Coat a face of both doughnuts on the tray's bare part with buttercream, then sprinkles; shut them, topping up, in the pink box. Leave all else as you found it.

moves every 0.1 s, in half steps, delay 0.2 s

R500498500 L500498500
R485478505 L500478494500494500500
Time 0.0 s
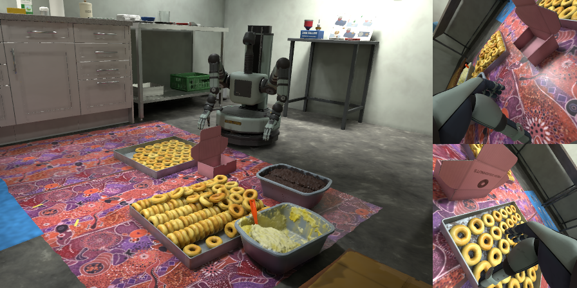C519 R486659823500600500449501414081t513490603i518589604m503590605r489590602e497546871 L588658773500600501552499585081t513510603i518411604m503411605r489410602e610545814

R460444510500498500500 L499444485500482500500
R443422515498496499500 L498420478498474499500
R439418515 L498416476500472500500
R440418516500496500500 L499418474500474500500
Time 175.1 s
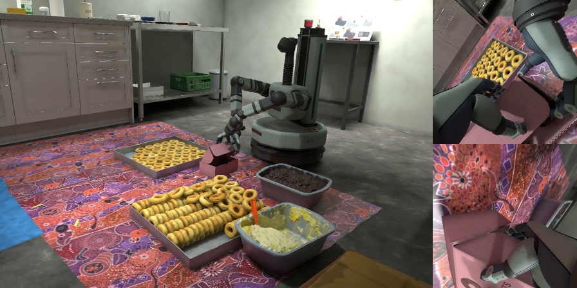C519 R527680758430554453571545446066t514497604i518577605m503574604r490578602e537579828 L518670750505600495571493430063t512499604i518423606m503423605r489422602e589584714

Rt499492498i500506500m500511500r500507500
Rt499493499i500508500m500511501r500507500
Rt499496499r500505500
Rt499500500 Lt500498501
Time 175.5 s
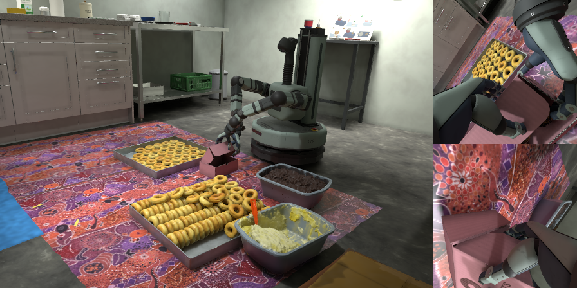C519 R527680758430554453571545446079t514492604i518583605m503583605r490584602e538579828 L518670750505600495571493430063t512499604i518423606m503423605r489422602e589584714

hold
R506498507i500501500m500501500r500501500
R520494520r500501500
R528488532501500498500e497482514 Lt501499500
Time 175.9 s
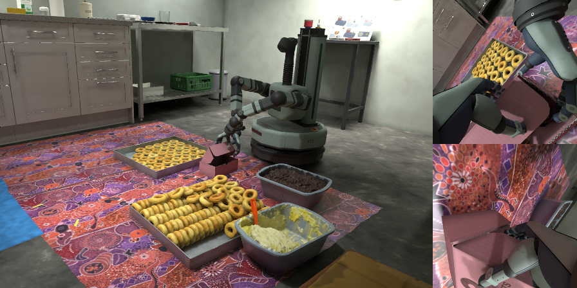C519 R527680758430554453571545446081t513490603i518588605m503588606r490588602e538579828 L518670750505600495571493430063t512499605i518423606m503423605r489422602e589584714

R530484535500502496500t500499500m500501500r500501500e491484522
R521480536498506493500i500501500 L500504500502500501500t501499499
R508476535497508486500 L502516501505500504500
R494470534497512480500 L504524501509498510500
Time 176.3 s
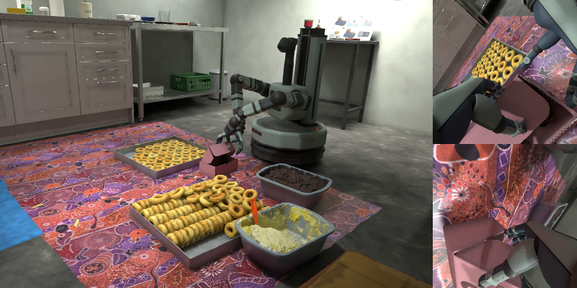C519 R533677765431556454572543445081t513490603i518588605m503589606r490589602e537576830 L518670750505600495571493430063t513498605i518423606m503423605r489422602e589584714

R484468537497516473500 L504528500510498512500t500499500
R478464536496518471500 L505526498510498512500
R476464536494518470500 L506526496512500513500
R478464536494518470500 L506524496513500516500
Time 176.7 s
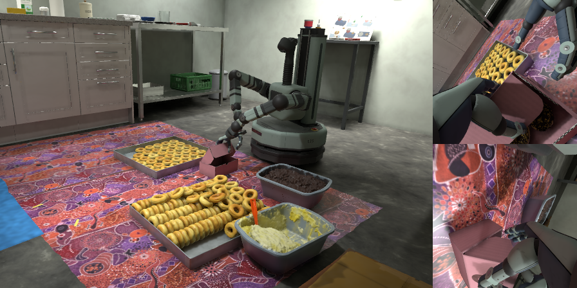C519 R531671772436566459572531437081t513489603i518589604m503589606r490590602e534570840 L518674750498600502572503430064t513499604i518423606m503422605r489422602e591589712

R475464538494518470500 L507522494514500518500i499500500
R476462536495518468500 L510520491516500519500
R476462536495518468500 L512520490519500522500
R476464536494518470500 L512518490514500518500t500498501
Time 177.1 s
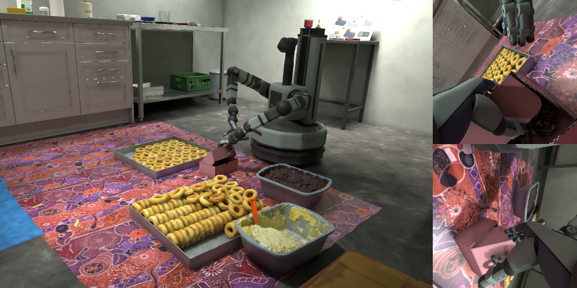C519 R526664780447577464567512427081t513489603i518589604m503589606r490590602e532566853 L519679750486598512570518431065t513499604i518422605m503422605r489422602e596596708

R475466538494520470500 L510512491501500503500e515518493
R475464538496520471500 L507508494490500488500i500502500e494492504
R476464536496518471500 L507506494482500480500t500498500i500501500m501501500
R478470530495514474500 L508506495479500477500t500494500i500504500m500502500r500504500
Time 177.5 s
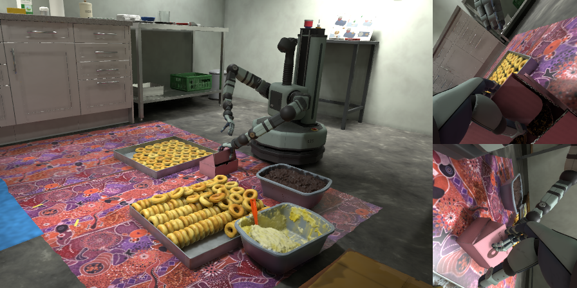C519 R521657788461586467557495418081t513489603i518589604m503589606r490590602e531563867 L520681748479596519568528433066t512499605i517420605m503420605r489422602e601602705

R487486517497508486500 L511508493479500475500t500492500i500505501m500503500
R498494506 L511508493479500475500m500505500
L512510492481500478500t500492501i500506501r500503500
R500500500 L512512490484500481500t500491501i500507501
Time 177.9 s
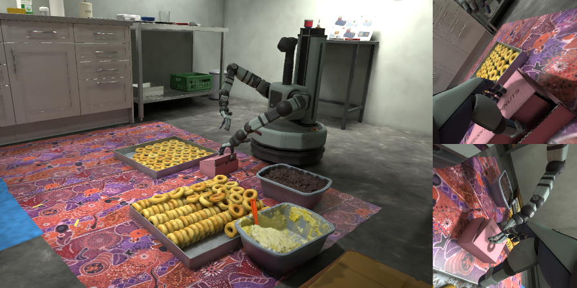C519 R518652793472590468549485414081t513489603i518589604m503589606r490590602e532562876 L523683747495600505571507430066t513497605i517420605m503418605r489424602e596597707

L512514492487498484500t500489500i500508501m500509501
L511516493490498488500t501487500i500510501
Lt501487500
Lt500509499i500498499m501500500r500495500
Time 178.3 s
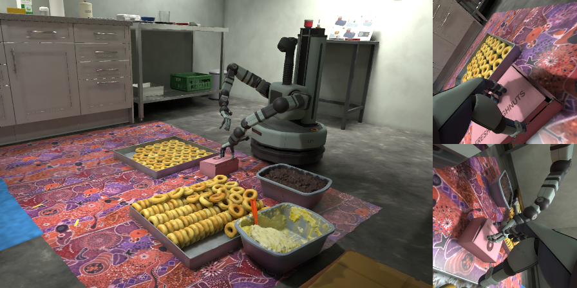C519 R518652793471590468549485414081t513489603i518589604m503589606r490590602e532562876 L525684745505600495572493431059t512493605i517423606m503420605r489427602e592593711

L500500500i500495499
hold
hold
L501480503i501500500m500498500
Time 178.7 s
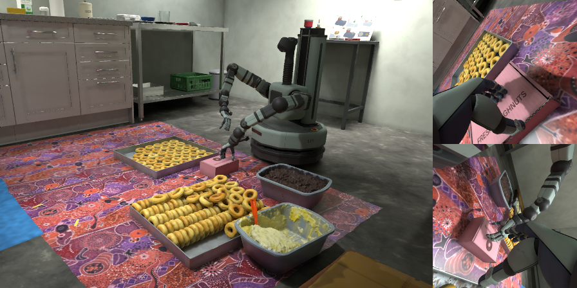C519 R518652793471590468549485414081t513489603i518589604m503589606r490590602e532562876 L525685744507600493572490431060t513496604i517423605m504424605r489423602e591593712

L504458501i500501500
L516438502501492503500t500504500i500497500m500496500r500497500
L533432502504482506500t500500501i500500501m500500501r501500500
L547428501506474507500t500503500i500497500m500497500r501497500e572470461
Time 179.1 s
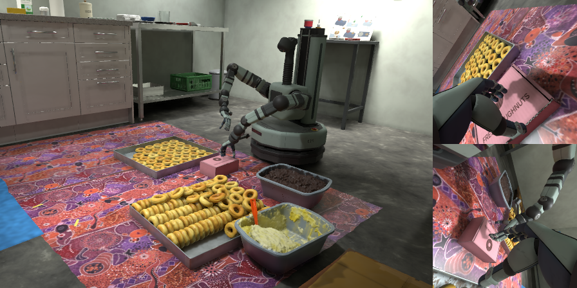C519 R518652793471590468549485414081t513489603i518589604m503589606r490590602e532562876 L526680744507600493572490431064t513499604i518422605m504422605r489422602e592590711

L554426503506472507500t500501500i500499500m499500500r500499500e581474462
L556424504505472508500t500504500i500496500m500496500r500495500
L552426503505474508500t500507500i500496500m500493500r500493500
L533454502503484503500t500508499i500492499m500491500r500493500
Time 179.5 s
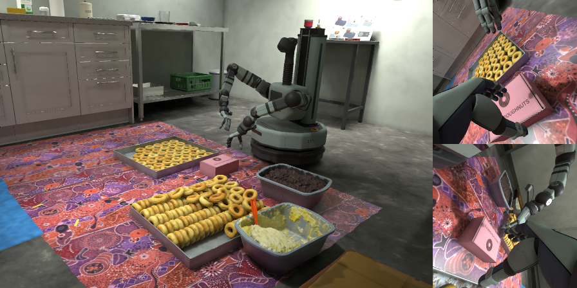C519 R518652793471590468549485414081t513489603i518589604m503589606r490590602e532562876 L536664745503600498584497446070t513502604i518419605m503420605r490419602e606583704

L512484502r500494500
L501500503500500500500
hold
hold
